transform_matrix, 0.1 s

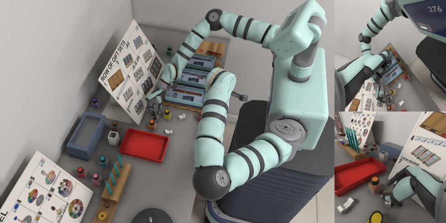R 555 6 52, -23 56 -79, 92 38 0, 13, tips 13 21 104, 13 57 106, 5 37 62. L 281 81 328, 0 0 -100, -9 100 0, 0, tips 45 -84 65, 19 -39 47, 4 -38 45. Base. Camera 273 789 1142, 16 -59 -79, -96 -27 0
right matrix: -0.303 0.924 -0.232 0.555 0.734 0.382 0.562 0.006 0.608 0.000 -0.794 0.052; gripper: 0.013; thumb: 0.013 0.021 0.104; index: 0.013 0.057 0.106; middle: 0.005 0.037 0.062
left matrix: -0.996 -0.091 -0.004 0.281 -0.091 0.996 0.002 0.081 0.004 0.002 -1.000 0.328; gripper: 0.000; thumb: 0.045 -0.084 0.065; index: 0.019 -0.039 0.047; middle: 0.004 -0.038 0.045
base: 0.000 0.000 0.000

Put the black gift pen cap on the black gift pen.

right matrix: -0.303 0.924 -0.232 0.555 0.734 0.382 0.562 0.005 0.608 0.000 -0.794 0.045; index: 0.012 0.057 0.106
left matrix: -0.996 -0.089 -0.006 0.281 -0.089 0.996 0.003 0.081 0.006 0.004 -1.000 0.328; index: 0.019 -0.041 0.047; middle: 0.004 -0.040 0.044
